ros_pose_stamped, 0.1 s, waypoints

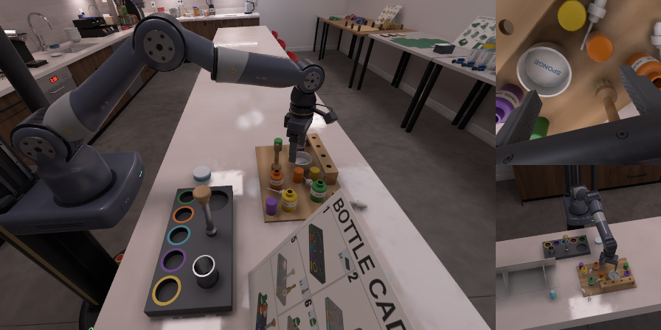R 696 66 101, 0 -1 -100, -49 -87 1, 88. Base. Camera 527 -490 508, 2 77 -63, 100 -6 -4
pose: {position: {x: 0.6960, y: 0.0664, z: 0.1014}, orientation: {x: 0.967, y: -0.254, z: -0.001, w: 0.005}}
gripper: {position: 0.0881}
base: {forward: 0.0000, left: 0.0000, turn_left: 0.000}

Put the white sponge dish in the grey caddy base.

pose: {position: {x: 0.7250, y: 0.1065, z: 0.0825}, orientation: {x: 0.969, y: -0.245, z: -0.002, w: 0.001}}
base: {forward: 0.0000, left: 0.0001, turn_left: 0.000}
